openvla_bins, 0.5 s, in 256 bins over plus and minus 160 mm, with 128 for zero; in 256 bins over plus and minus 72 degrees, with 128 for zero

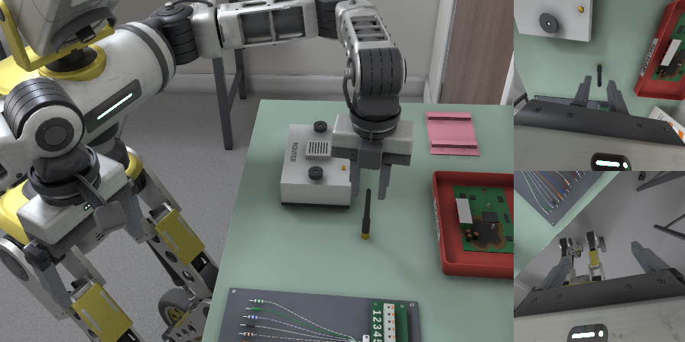R -186 106 678, 7 75 66, -56 58 -59, 110. L 173 27 885, 7 75 66, 96 12 -24, 30. Base. Camera 725, -7 -75 -66

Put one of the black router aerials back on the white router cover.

128 128 128 128 128 128 255 131 166 161 128 128 128 69 128 128 128
